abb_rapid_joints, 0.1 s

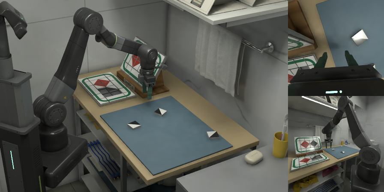R joints 25 38 80 0 62 20, 506 -278 76, 0 0 -100, -70 -71 0, 58. Torso joints 347. Base. Camera -1330 -1089 1215, 79 36 -50, 42 -91 2
MoveAbsJ [24.9,38.4,80.0,0.2,61.6,19.6], vmax, fine, tool0;
g_MoveTo 58.3;
Set_torso [347.4];
Set_base [0.0,0.0,0.0];

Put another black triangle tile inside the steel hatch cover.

MoveAbsJ [30.7,40.1,77.0,0.1,62.9,15.9], vmax, fine, tool0;
